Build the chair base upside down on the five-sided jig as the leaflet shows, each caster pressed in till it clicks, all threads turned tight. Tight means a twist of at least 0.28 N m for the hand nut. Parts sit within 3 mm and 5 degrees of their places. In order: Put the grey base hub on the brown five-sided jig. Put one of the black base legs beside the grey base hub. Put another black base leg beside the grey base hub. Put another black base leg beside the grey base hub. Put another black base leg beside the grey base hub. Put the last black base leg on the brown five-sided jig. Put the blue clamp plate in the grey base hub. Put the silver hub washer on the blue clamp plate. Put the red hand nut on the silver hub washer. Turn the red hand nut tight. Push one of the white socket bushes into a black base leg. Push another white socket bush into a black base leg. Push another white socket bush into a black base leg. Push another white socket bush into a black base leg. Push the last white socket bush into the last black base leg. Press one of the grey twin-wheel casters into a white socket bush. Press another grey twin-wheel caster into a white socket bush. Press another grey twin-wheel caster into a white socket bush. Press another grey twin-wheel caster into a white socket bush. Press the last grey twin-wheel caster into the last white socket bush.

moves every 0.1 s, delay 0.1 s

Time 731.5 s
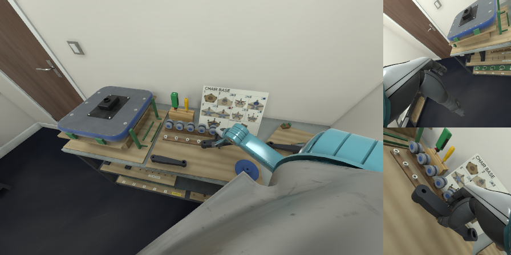C548 R536639351500600500488500599027t515526624i521568625m504568625e592596275 L365588241500600500556500417096t515512623i521394624m504394625e397576161 E466548

B483463484
B479456480
B476450477
B474445475
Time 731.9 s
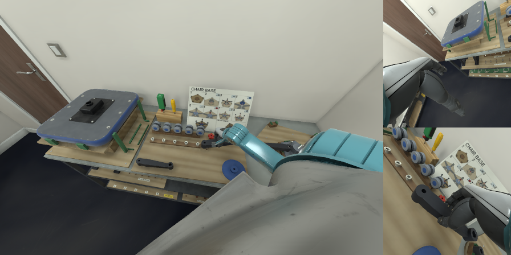C548 R536639351500600500488500599027t515526624i521568625m504568625e591596275 L365588241500600500556500417096t515512623i521394624m504394625e397576161 E466548

B472442474
B471441474
B471441474
B472442474
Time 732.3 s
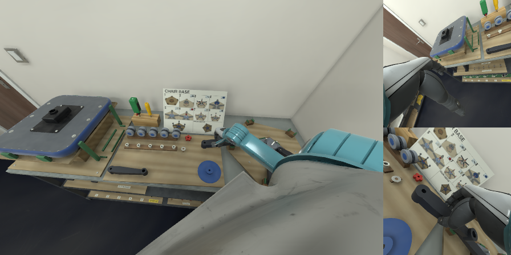C548 R535639351500600500488500599027t515526624i521568625m504568625e591595275 L365588241500600500556500417096t515512623i521394624m504394625e396576161 E466548

B474444475
B476449477
B479455479
B482462483
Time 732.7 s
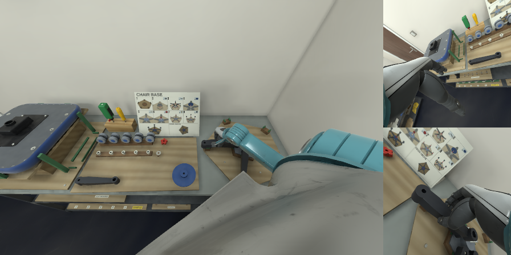C548 R535639351500600500488500599027t515526624i521568625m504568625e590595275 L364588241500600500556500417096t515512623i521394624m504394625e396576160 E466548

B486470487
B490479491
Rt502524492m501491496 B495489494
hold
